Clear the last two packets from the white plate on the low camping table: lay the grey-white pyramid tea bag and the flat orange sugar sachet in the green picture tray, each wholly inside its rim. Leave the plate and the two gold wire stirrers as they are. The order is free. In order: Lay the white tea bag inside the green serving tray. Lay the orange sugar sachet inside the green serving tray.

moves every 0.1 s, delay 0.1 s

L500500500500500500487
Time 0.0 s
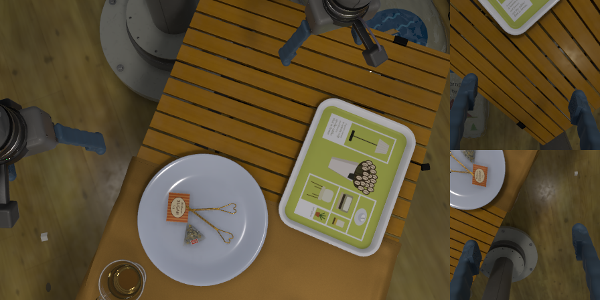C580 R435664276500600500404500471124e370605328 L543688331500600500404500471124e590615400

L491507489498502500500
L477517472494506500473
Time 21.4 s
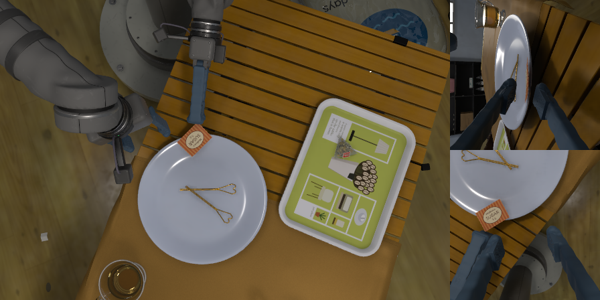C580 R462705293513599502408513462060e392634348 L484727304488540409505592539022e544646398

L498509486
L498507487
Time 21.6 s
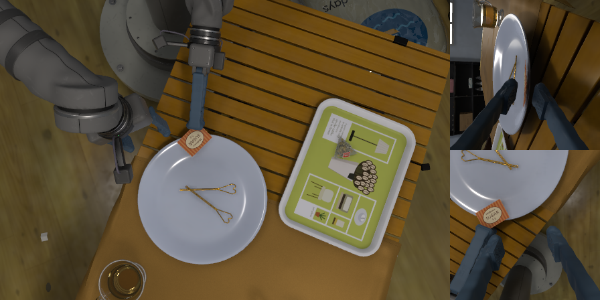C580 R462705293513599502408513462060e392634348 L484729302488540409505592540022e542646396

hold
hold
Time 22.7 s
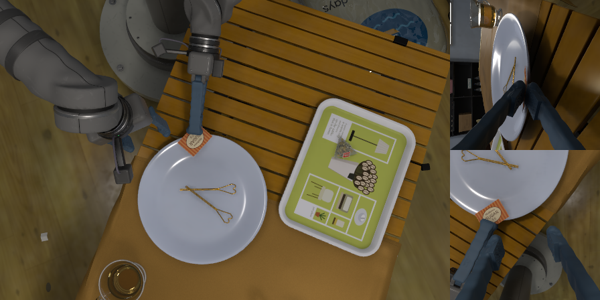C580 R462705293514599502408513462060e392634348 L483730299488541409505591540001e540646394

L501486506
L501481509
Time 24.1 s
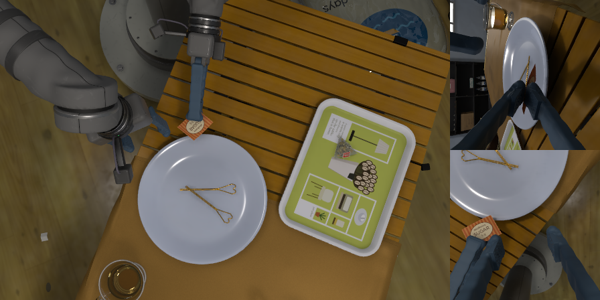C580 R462705293514599502408513462060e392634348 L484718304488541409505591540001e550644400

hold
hold
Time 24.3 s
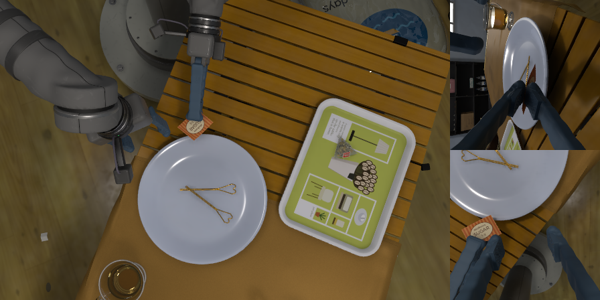C580 R462705293514599502408513462060e392634348 L484719304488541409505591540001e550644400

hold
hold
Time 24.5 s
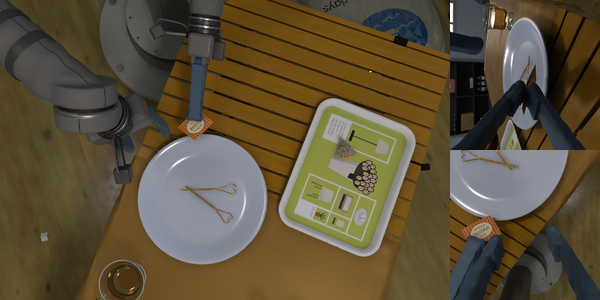C580 R462705293514599502408513462060e392634348 L484719304488541409505591540001e550644400

hold
hold
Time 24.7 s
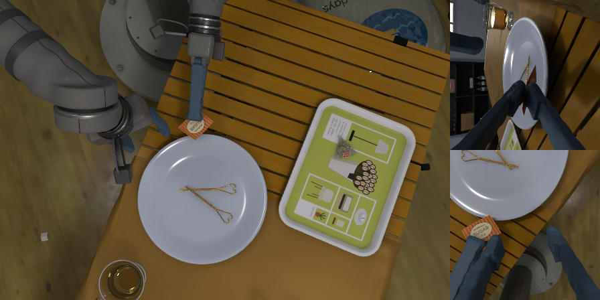C580 R462705293514599502408513462060e392634348 L484719304488541409505591540001e550644400

hold
hold
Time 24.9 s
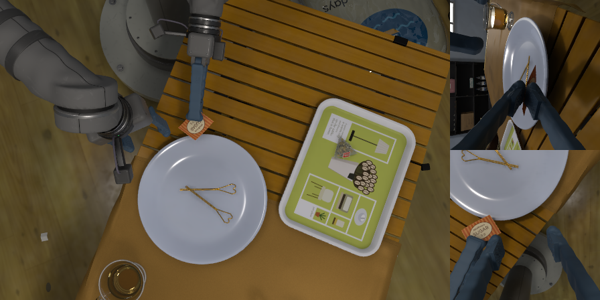C580 R462705293514599502408513462060e392634348 L484719304488541409505591540001e550644400

hold
hold
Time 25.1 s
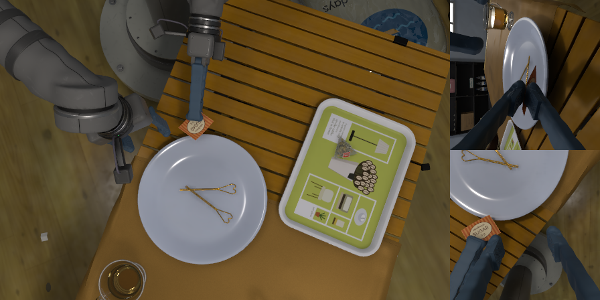C580 R462705293514599502408513462060e392634348 L484718304488541409505591540001e550644400

hold
hold
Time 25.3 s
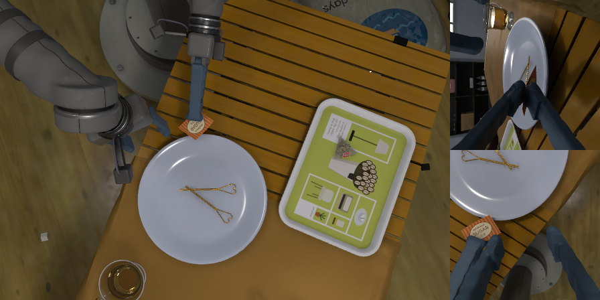C580 R462705293514599502408513462060e392634348 L484718304488541409505591540001e550644400

hold
hold
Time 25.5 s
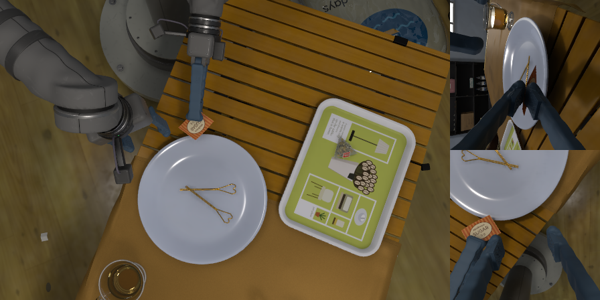C580 R462705293514599502408513462060e392634348 L484719304488541409505591540001e550644400

hold
hold
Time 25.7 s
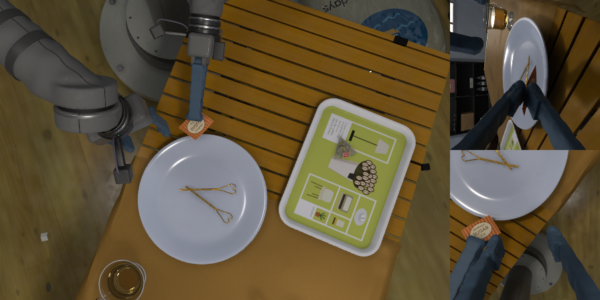C580 R462705293514599502408513462060e392634348 L484719304488541409505591540001e550644400

hold
hold
